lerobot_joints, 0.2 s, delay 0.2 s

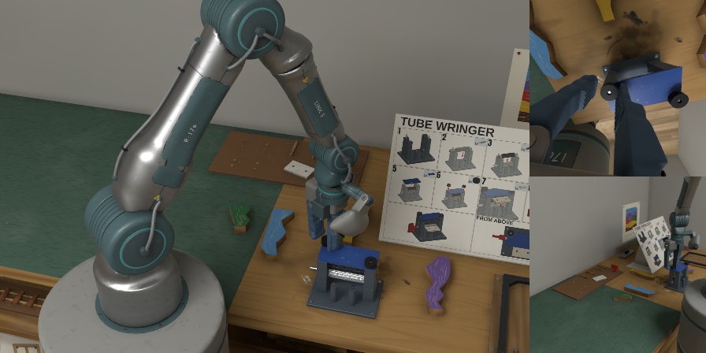R joints 28 31 126 0 23 168, 409 -203 122, 0 0 -100, -28 -96 0, 33. Torso joints 265. Base. Camera -662 -733 1238, 66 43 -62, 52 -85 -3
{"j1.pos": 28.1, "j2.pos": 30.7, "j3.pos": 125.8, "j4.pos": -0.5, "j5.pos": 23.1, "j6.pos": 168.5, "grip.pos": 37, "t1.pos": 264.8, "forward.pos": 0.0, "left.pos": 0.0, "turn_left.pos": 0.0}

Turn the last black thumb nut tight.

{"j1.pos": 27.6, "j2.pos": 31.5, "j3.pos": 124.2, "j4.pos": -0.1, "j5.pos": 24.0, "j6.pos": 126.6, "grip.pos": 37, "t1.pos": 264.8, "forward.pos": 0.0, "left.pos": 0.0, "turn_left.pos": 0.0}
